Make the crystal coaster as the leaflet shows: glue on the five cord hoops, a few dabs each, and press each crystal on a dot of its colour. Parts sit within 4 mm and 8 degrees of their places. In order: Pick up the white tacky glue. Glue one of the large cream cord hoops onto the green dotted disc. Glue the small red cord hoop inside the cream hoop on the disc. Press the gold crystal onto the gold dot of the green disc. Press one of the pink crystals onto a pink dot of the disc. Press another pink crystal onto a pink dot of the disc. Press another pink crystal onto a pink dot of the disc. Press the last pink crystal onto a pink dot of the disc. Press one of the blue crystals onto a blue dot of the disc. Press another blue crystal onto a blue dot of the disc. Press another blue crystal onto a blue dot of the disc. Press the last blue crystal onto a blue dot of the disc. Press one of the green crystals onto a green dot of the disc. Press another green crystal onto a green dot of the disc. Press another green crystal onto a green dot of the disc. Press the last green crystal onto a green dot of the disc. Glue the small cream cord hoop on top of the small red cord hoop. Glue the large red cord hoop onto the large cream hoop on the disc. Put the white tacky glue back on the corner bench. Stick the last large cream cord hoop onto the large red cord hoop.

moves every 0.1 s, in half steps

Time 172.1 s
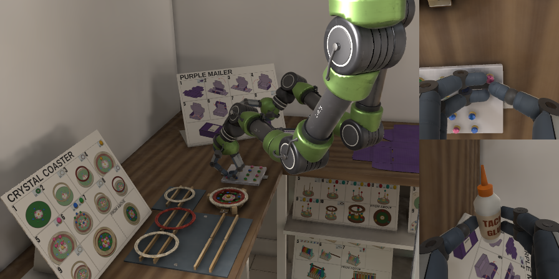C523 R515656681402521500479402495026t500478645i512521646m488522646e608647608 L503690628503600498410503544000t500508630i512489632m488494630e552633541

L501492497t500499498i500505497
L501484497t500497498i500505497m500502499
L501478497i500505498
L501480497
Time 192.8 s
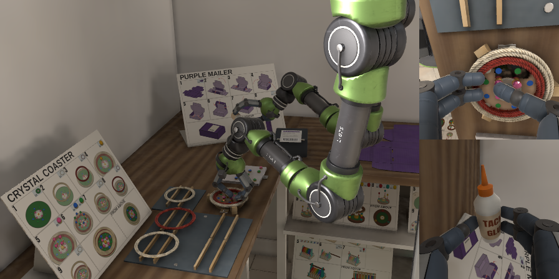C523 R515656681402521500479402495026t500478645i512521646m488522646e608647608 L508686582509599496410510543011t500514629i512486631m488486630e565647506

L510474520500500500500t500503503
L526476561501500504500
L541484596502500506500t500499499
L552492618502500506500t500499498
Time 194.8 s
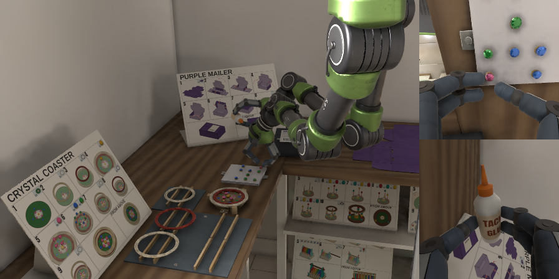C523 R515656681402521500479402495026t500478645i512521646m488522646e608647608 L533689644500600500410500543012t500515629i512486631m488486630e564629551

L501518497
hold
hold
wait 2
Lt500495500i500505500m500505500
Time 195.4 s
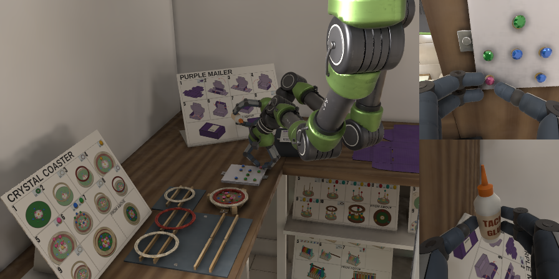C523 R515656681402521500479402495026t500478645i512521646m488522646e608647608 L533691643500600500410500543012t500515629i512486631m488486630e564629551

L501496497500502500500
Lt500495500i500505500m500505500
Lt500495500i500505500m500505500
Lt500495500i500499500m500505500
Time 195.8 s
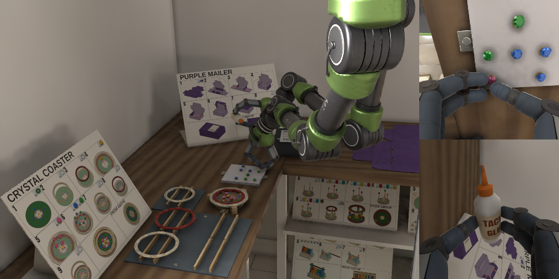C523 R515656681402521500479402495026t500478645i512521646m488522646e608647608 L533690643500600500410500544002t500510630i512490631m488492631e564629551

Lt500499499i500501499m500500499
L501498497t500498498i500504497m500500499
L501494497
L501484497t500497499i500506498m500501500
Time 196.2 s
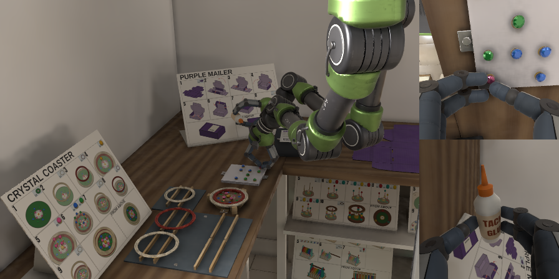C523 R515656681402521500479402495026t500478645i512521646m488522646e608647608 L533690643500600500410500544000t500509629i512490631m488493630e564629551

L501476497t500497498i500505498
hold
L501488497
hold
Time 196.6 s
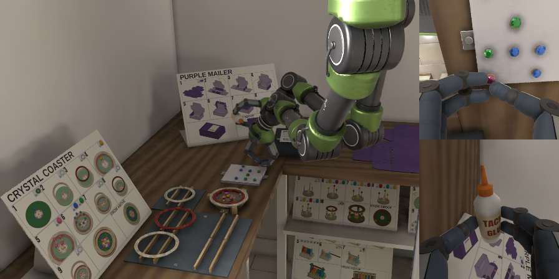C523 R515656681402521500479402495026t500478645i512521646m488522646e608647608 L533687643500600500410500544000t500509629i512490631m488494630e564629550

hold
hold
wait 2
L487476473
L474458443
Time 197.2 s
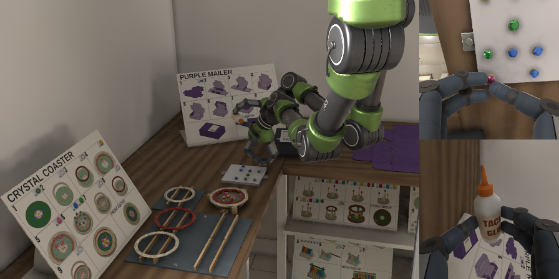C523 R515656681402521500479402495026t500478645i512521646m488522646e608647608 L532685642500600500410500544000t500509629i512490631m488494630e564629550

L456460407
L449476386
L443492373
L441498372
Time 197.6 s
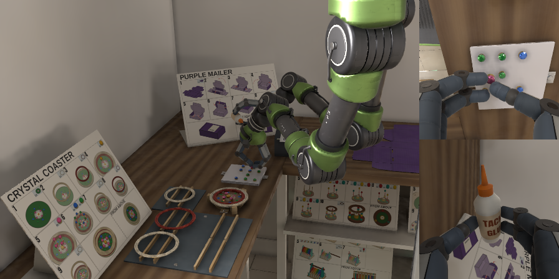C523 R515656681402521500479402495026t500478645i512521646m488522646e608647608 L524681623500600500410500544000t500509629i512490631m488494630e562638535

L441500374
L446500381
L452500394
L459498410
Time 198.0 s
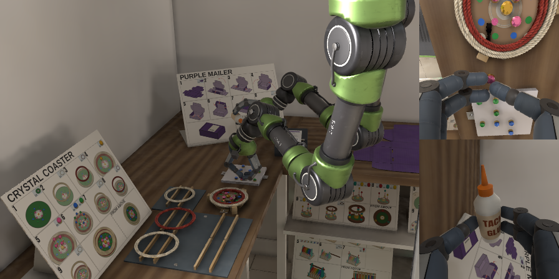C523 R515656681402521500479402495026t500478645i512521646m488522646e608647608 L514682604500600500410500544000t500509629i512490631m488494630e563644520

L466498425
L472498438
L477504448
L480510456
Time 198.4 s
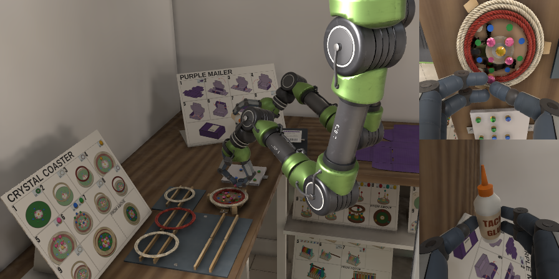C523 R515656681402521500479402495026t500478645i512521646m488522646e608647608 L509682594500600500410500544000t500509629i512490631m488494630e564646512

L488518468
L493524479
L499526490
L499522496
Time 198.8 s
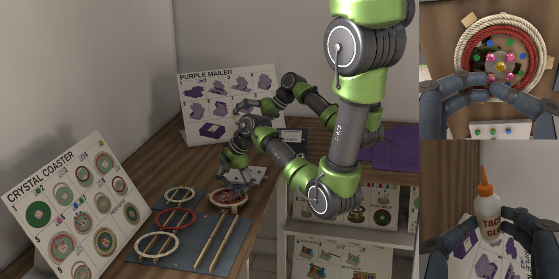C523 R515656681402521500479402495026t500478645i512521646m488522646e608647608 L508686591500600500410500544000t500509629i512490631m488494630e565646509

L499514498
hold
L501502497
hold
hold
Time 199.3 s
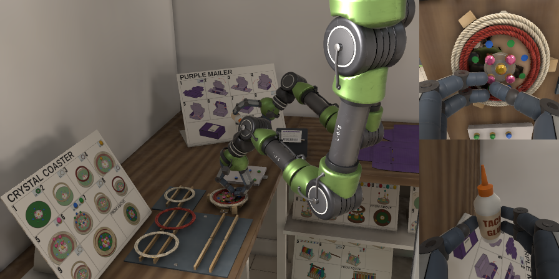C523 R515656681402521500479402495026t500478645i512521646m488522646e608647608 L508687591500600500410500544000t500509629i512490631m488494630e565646509

hold
L501500497502498499500t500499500i500503499
Lt500500501i500501500
Lt500502500i500498500m500498500
L501498497499500498500t500503500i500497500m500497500
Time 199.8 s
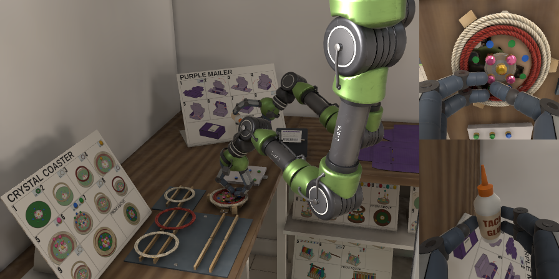C523 R515656681402521500479402495026t500478645i512521646m488522646e608647608 L508687591500600500410500543002t500510630i512489632m488493630e565646509

L499490498494500489500t500505500i500495500m500495500
L499480498490500480500t500505500m500494501
L505480488492500482500i500498500
L514490479i500500499
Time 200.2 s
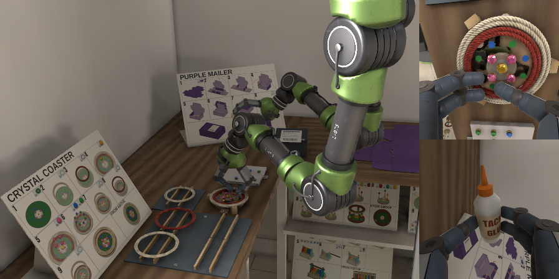C523 R515656681402521500479402495026t500478645i512521646m488522646e608647608 L508685590509600496410510543012t500515630i512485632m488488630e563646512

L516498478m500498500
L510504484
L504508492
L501512497
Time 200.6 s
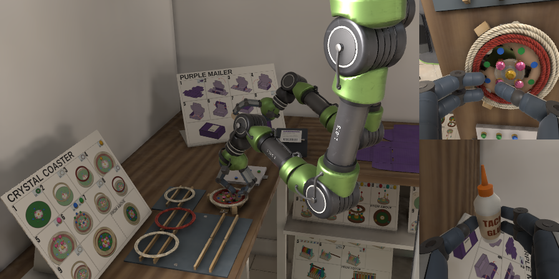C523 R515656681402521500479402495026t500478645i512521646m488522646e608647608 L510686588510599496410511543012t500515629i512486631m488486630e564646510

L499510498
L501508497
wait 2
L503490497t500502502
L503476503
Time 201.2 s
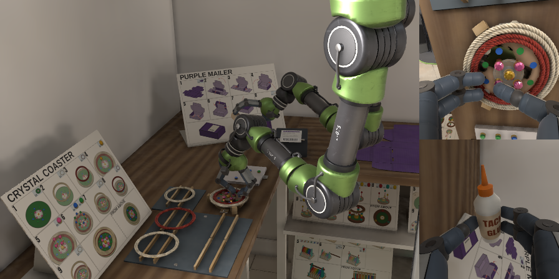C523 R515656681402521500479402495026t500478645i512521646m488522646e608647608 L510686588509599496410510543011t500514628i512486631m488486630e564646510

L502472539t500502502
L502476579501500502500
L503486610501500504500t500500499
L504490618t500499499
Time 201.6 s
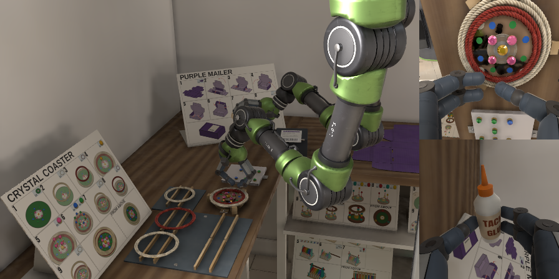C523 R515656681402521500479402495026t500478645i512521646m488522646e608647608 L510683598509600496410510543013t500516630i512486631m488486630e560644518

L504492612
L504492597501500504500
L503494581
L503496568
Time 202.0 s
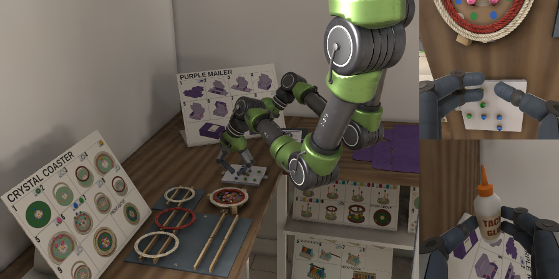C523 R515656681402521500479402495026t500478645i512521646m488522646e608647608 L510682616507600496410508543012t500515629i512486631m488486630e556638532

L502502554503500501500
L504510545
L503520529
L502528514
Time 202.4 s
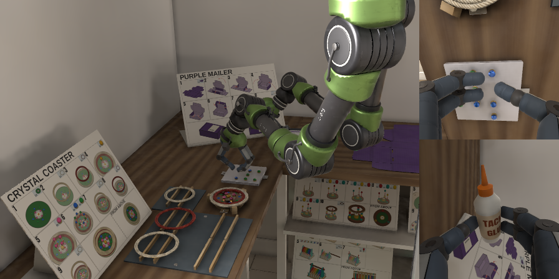C523 R515656681402521500479402495026t500478645i512521646m488522646e608647608 L511683624507600496410508543012t500515629i512486631m488486630e555635539

L501530504
L499530498
L499526498
L501522497
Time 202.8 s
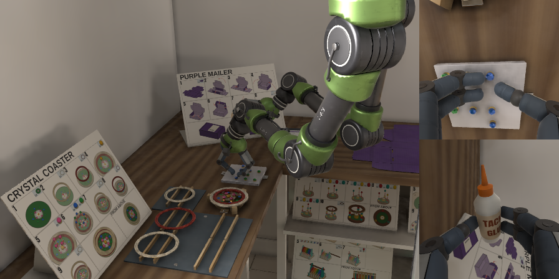C523 R515656681402521500479402495026t500478645i512521646m488522646e608647608 L511688625507600497410508543012t500515629i512486631m488486630e555635539

hold
hold
hold
hold
Lt500495500i500505500m500505500
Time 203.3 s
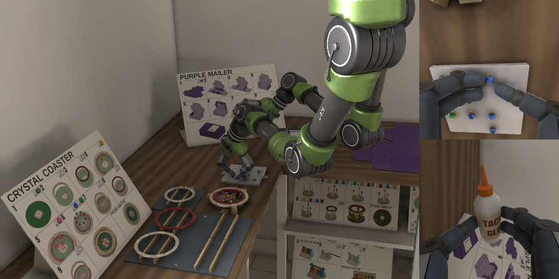C523 R515656681402521500479402495026t500478645i512521646m488522646e608647608 L511690625507600497410507543012t500515629i512486631m488486630e555635539

L501498496
Lt500495500i500505500m500505500
Lt500495500i500501500m500505500
Lt500495500m500505500
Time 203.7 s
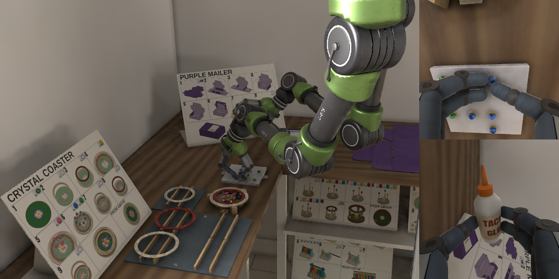C523 R515656681402521500479402495026t500478645i512521646m488522646e608647608 L511690625507600497410507543002t500510629i512490631m488491630e555635539

Lt500500499i500502499m500500499
L501496497t500499498i500505498m500500499
L501492497i500506497
L501484497t500497499m500501500
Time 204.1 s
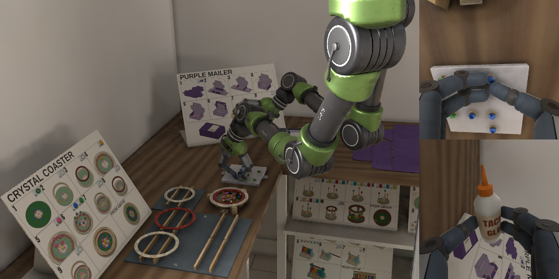C523 R515656681402521500479402495026t500478645i512521646m488522646e608647608 L511690625507600497410507543001t500509629i512490631m488493630e555635539

L501478497
L501480497i500504498
Lt500497498
hold
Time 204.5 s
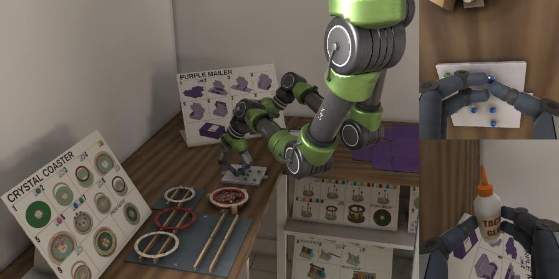C523 R515656681402521500479402495026t500478645i512521646m488522646e608647608 L511687625507600497410507543000t500509630i512490631m488494630e555635539

hold
hold
L492478473
L481460447
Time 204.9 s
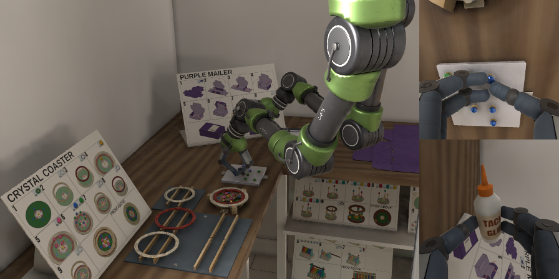C523 R515656681402521500479402495026t500478645i512521646m488522646e608647608 L511686624507600497410507543000t500509629i512490631m488494630e555635538

L467460416501500502500
L460476395
L459490391
L461498397
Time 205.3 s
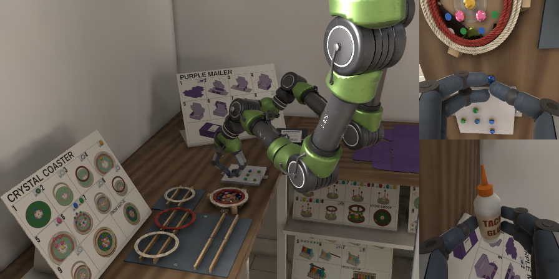C523 R515656681402521500479402495026t500478645i512521646m488522646e608647608 L505682612506600497410507543000t500509629i512490631m488494630e556640527

L467498414
L473500427
L476498438
L479500446
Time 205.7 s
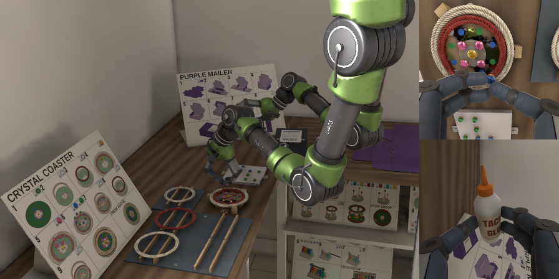C523 R515656681402521500479402495026t500478645i512521646m488522646e608647608 L499681596506600497410507543000t500509629i512490631m488494630e557643519

L483504453
L485508461
L491516471
L494520481
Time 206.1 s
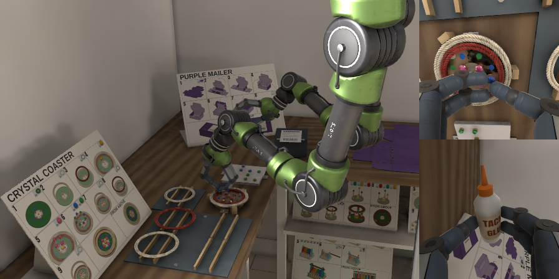C523 R515656681402521500479402495026t500478645i512521646m488522646e608647608 L496683590506600497410507543000t500509629i512490631m488494630e558644515

L499522490
L500520494
L501514497
hold
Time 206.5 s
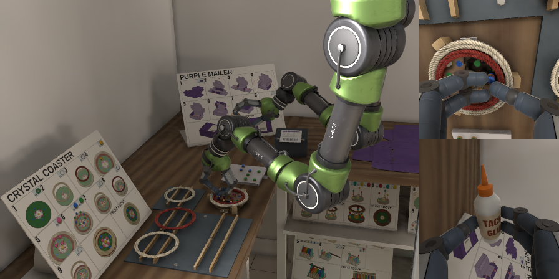C523 R515656681402521500479402495026t500478645i512521646m488522646e608647608 L496686589506600497410507543000t500509629i512490631m488494630e559645514

hold
hold
Lt500498499
L499500498500502500500t500499500i500501500
Lt500501500i500499500m500499500
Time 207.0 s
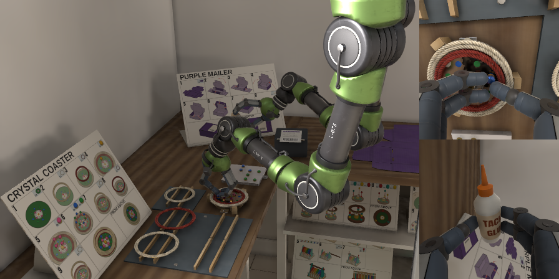C523 R515656681402521500479402495026t500478645i512521646m488522646e608647608 L496687589506600497410507543000t500509630i512490631m488494630e559645514

L499498498t500502500i500497500m500497500
L501490497499500496500t500504500i500496500m500496500
L503484495498500492500t500505500m500493501
L508486487
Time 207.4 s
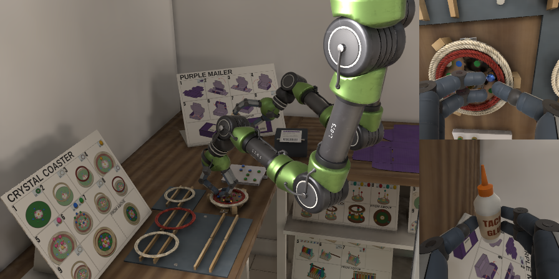C523 R515656681402521500479402495026t500478645i512521646m488522646e608647608 L496686588508600496411509544007t500513630i512487631m488490630e558645515

L514494477i500499500
L514500479i500500499
L510506484
L505508494
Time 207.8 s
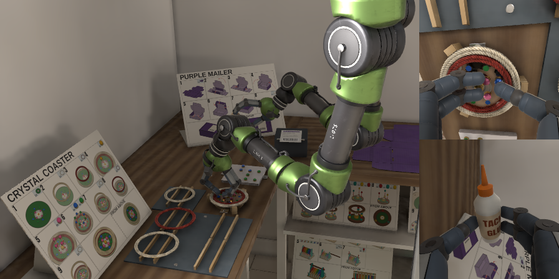C523 R515656681402521500479402495026t500478645i512521646m488522646e608647608 L498685586509599496411510544011t500515630i512486631m488486631e559645513

L501512497
hold
L501508497
Lt500502501
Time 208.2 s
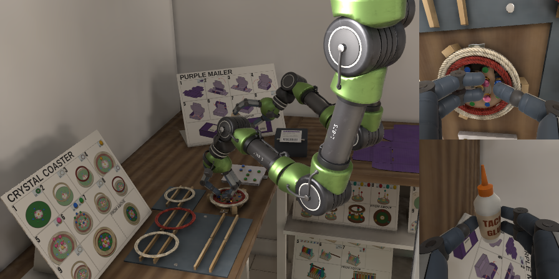C523 R515656681402521500479402495026t500478645i512521646m488522646e608647608 L498686586509600496411510544010t500513628i512486631m488486631e559645512

Lt500502502
Lt500503502
Lt500503503
L503496497t500504503
L503480497
L510474520t500504503
L522476562501500502500t500501501
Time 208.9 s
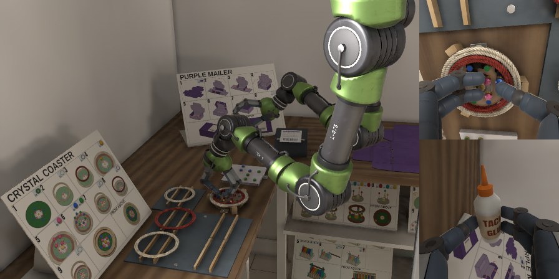C523 R515656681402521500479402495026t500478645i512521646m488522646e608647608 L498685586509599496411510544013t500516630i512486631m488486631e559645513

L534484602501500504500t500499499
L543490623501500504500t500498499
L545492630502500506500
L545494630
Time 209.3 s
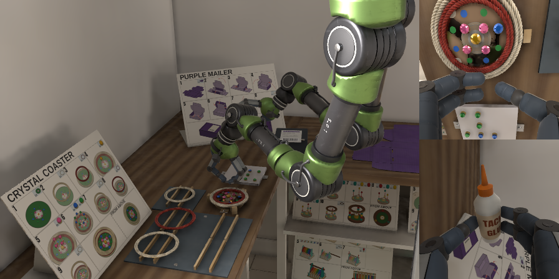C523 R515656681402521500479402495026t500478645i512521646m488522646e608647608 L504682605507600496411508544012t500516630i512486631m488486631e557641525

L545494628504500505500
L543494623
L539494609503500503500
L534494594503500503500
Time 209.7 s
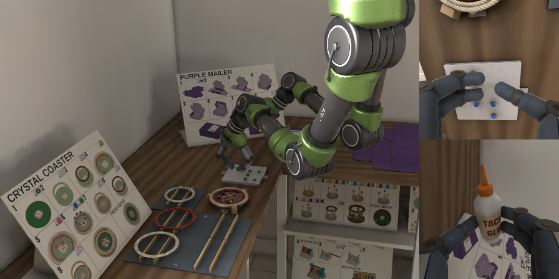C523 R515656681402521500479402495026t500478645i512521646m488522646e608647608 L511682626505600497410506544012t500515630i512486631m488486631e555634540

L527496578
L522500562503500503500
L517510547
L512522530
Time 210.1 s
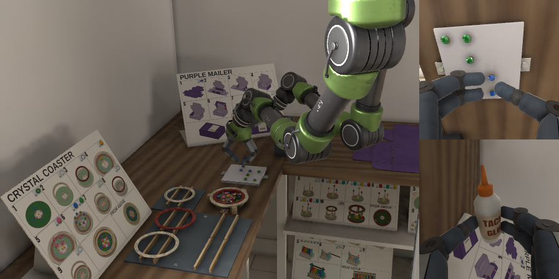C523 R515656681402521500479402495026t500478645i512521646m488522646e608647608 L515682637504600498410504544012t500515630i512486631m488486631e555628549

L507532515
L504534505
L502532499
L501526497
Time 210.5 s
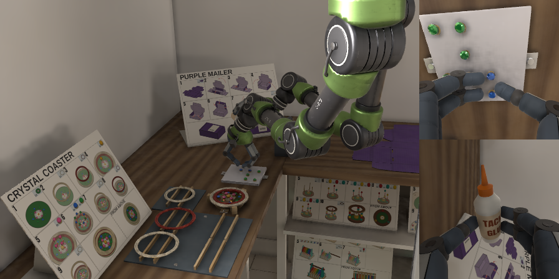C523 R515656681402521500479402495026t500478645i512521646m488522646e608647608 L516688640503600498410504544012t500515630i512486631m488486631e555627551

L501518497
hold
hold
hold
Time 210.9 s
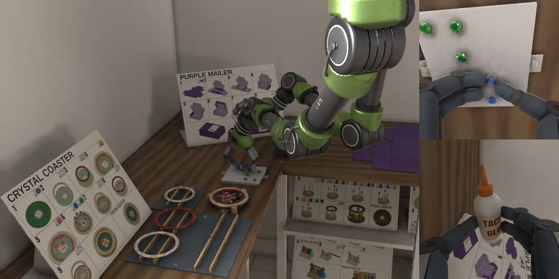C523 R515656681402521500479402495026t500478645i512521646m488522646e608647608 L516690640503600498410504544012t500515630i512486631m488486631e555627551

hold
L499498498t500494500i500505500m500505500
hold
Lt500494500i500505500m500505500
Li500505500m500505500
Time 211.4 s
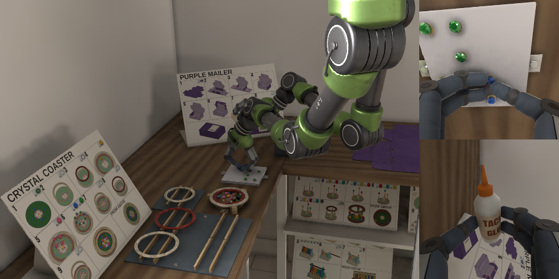C523 R515656681402521500479402495026t500478645i512521646m488522646e609647608 L516690640503600498410504544002t500510630i512490631m488491631e555627551

Lt500500499i500500499m500505500
Lt500498498i500502498m500501499
L499498498t500497498i500503498
L500492500
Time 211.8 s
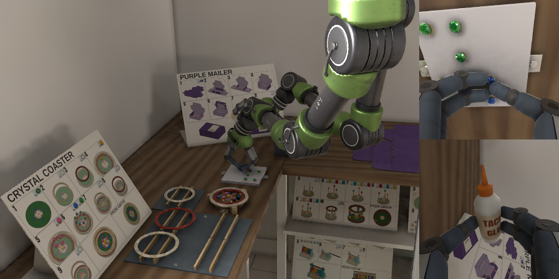C523 R515656681402521500479402495026t500478645i512521646m488522646e608647608 L515690640503600498410504544000t500509629i512490631m488493630e555627551

L502484499t500496498m500500499
L501476497i500504498
L501480497t500498499
hold
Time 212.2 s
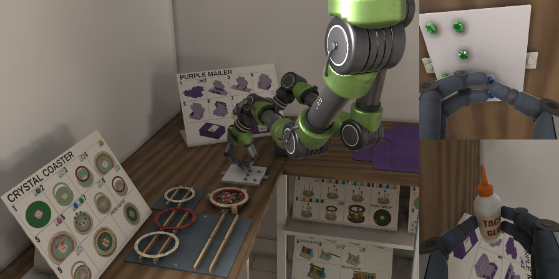C523 R515656681402521500479402495026t500478645i512521646m488522646e608647608 L515688641503600498410504544000t500509629i512489632m488493629e555627551

Lm500500501
L501498497
hold
hold
L495476470
